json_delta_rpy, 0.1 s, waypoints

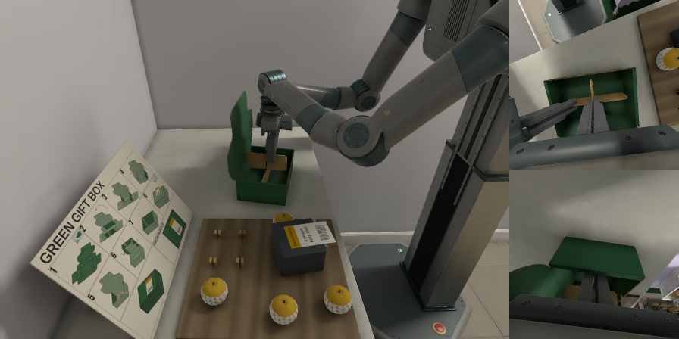R 577 -97 55, 16 57 -80, -97 24 -3, 6. L 574 -26 107, 0 0 -100, 21 98 0, 2. Base. Camera 635 897 689, 0 -83 -56, -100 1 -1

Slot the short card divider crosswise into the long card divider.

{"right": {"position": {"x": -0.1, "y": -0.6, "z": 0.0}, "rotation": {"roll": -0.5, "pitch": 0.1, "yaw": 0.4}, "grip": 0.06}, "left": {"position": {"x": 0.0, "y": 0.0, "z": -40.0}, "rotation": {"roll": 0.1, "pitch": -0.1, "yaw": -1.3}, "grip": 0.02}, "base": {"forward": -0.1, "left": -0.1, "turn_left": 0.0}}
